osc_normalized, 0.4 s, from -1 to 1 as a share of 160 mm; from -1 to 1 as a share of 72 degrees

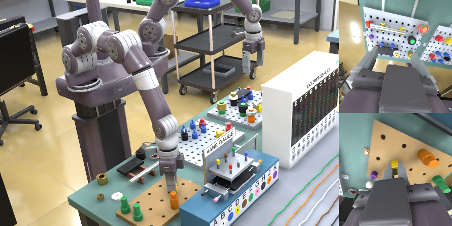R 504 -226 43, 0 0 -100, 53 -85 0, 16. L 403 423 216, 0 0 -100, 0 -100 0, 94. Base. Camera 1320 -1019 892, -63 63 -46, 74 67 -10

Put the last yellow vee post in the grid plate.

[-0.003, 0.012, 0.087, 0.000, 0.000, 0.000, 1.00, 0.000, 0.000, 0.000, 0.000, 0.000, 0.000, -1.00, 0.000, 0.000, 0.000]
